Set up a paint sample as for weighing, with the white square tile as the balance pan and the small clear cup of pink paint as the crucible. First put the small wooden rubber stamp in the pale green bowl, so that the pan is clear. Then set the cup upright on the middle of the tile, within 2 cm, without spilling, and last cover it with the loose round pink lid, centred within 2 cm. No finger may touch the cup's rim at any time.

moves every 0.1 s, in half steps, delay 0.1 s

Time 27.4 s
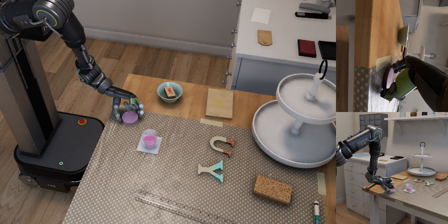C547 R470735460523569431596494526059t516513613i525587613m507587614r488546564l474544558e422628467

Rt501502500m500499500
Rt500505500i500499501m500498500r500500498l500500498
hold
Rt500506500i499495501m500498500r500500497l501500498
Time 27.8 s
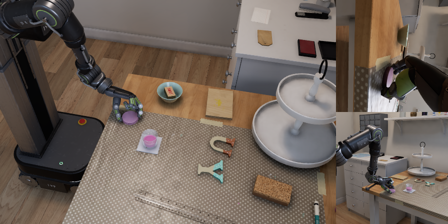C547 R470734460523569431596494526055t516514614i526588613m507584614r488546563l474544557e422628467

Rt501506500m500497500l501500498
Rt501507499r500500498
Ri500495501m500498500r500500498l500500498
Rr500500498
R500496500
R502484499
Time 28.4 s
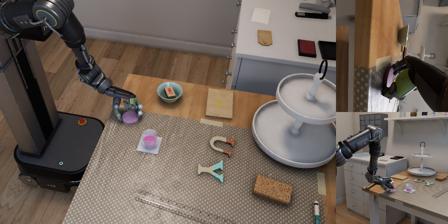C547 R470734460523569431596494526053t516514613i525586613m507581614r488546559l475544554e422628467

R505468493e479474491
R514446481502502499500r500501499l500501499
R524434461504506500500
R539436439507510501500
